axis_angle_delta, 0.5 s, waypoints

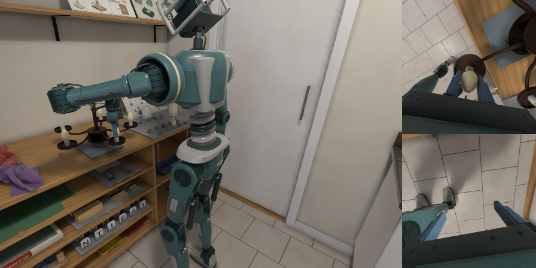R 83 -329 482, 0 0 -100, 0 -100 0, 110. L 405 151 960, -1 0 -100, 69 -72 0, 33. Base. Camera -478 794 1421, 47 -79 -41, -85 -53 5

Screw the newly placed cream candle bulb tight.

right position: 0.0 0.0 0.0; rotation: 0.23 0.97 0.04 0.1
left position: 0.4 0.0 -0.1; rotation: -0.01 0.00 -1.00 58.9; gripper: 2.8
base: 0.0 0.0 0.0
